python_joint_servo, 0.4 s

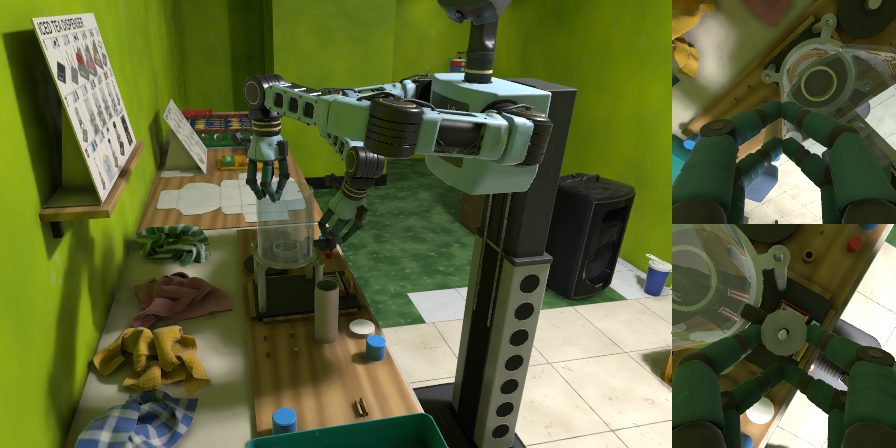R joints 86 3 -101 100 -104 100 69, 377 3 969, 18 -33 -93, -87 -49 0, 29, tips 19 -23 131, 19 23 131, -19 6 126, -19 -7 126. L joints 97 12 -89 67 -85 95 -76, 541 33 1099, 0 1 -100, -66 -75 -1, 0, tips 18 4 131, 19 -8 132, -19 -7 131, -19 5 131. Torso joints 768. Base. Camera 640 1082 1484, -21 -89 -40, -97 23 2
right.servo_j([1.502, 0.058, -1.763, 1.747, -1.818, 1.752, 1.197])
right.gripper.move(0.029)
right.move_thumb(0.019, -0.023, 0.131)
right.move_index(0.019, 0.023, 0.131)
right.move_middle(-0.019, 0.006, 0.126)
right.move_ring(-0.019, -0.007, 0.126)
left.servo_j([1.698, 0.205, -1.555, 1.168, -1.480, 1.660, -1.321])
left.gripper.move(0.000)
left.move_thumb(0.018, 0.004, 0.131)
left.move_index(0.019, -0.008, 0.132)
left.move_middle(-0.019, -0.007, 0.131)
left.move_ring(-0.019, 0.005, 0.131)
torso.move(0.768)
base.move(0.000, 0.000, 0.000)

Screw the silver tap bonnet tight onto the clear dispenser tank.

right.servo_j([1.546, 0.124, -1.807, 1.908, -1.901, 1.670, 0.957])
right.gripper.move(0.043)
right.move_thumb(0.019, -0.031, 0.131)
right.move_index(0.019, 0.032, 0.131)
right.move_middle(-0.019, 0.018, 0.128)
right.move_ring(-0.019, -0.019, 0.128)
left.servo_j([1.696, 0.202, -1.557, 1.161, -1.481, 1.660, -1.323])
left.move_thumb(0.018, -0.002, 0.128)
left.move_index(0.019, 0.002, 0.128)
left.move_middle(-0.019, 0.001, 0.128)
left.move_ring(-0.019, -0.002, 0.127)
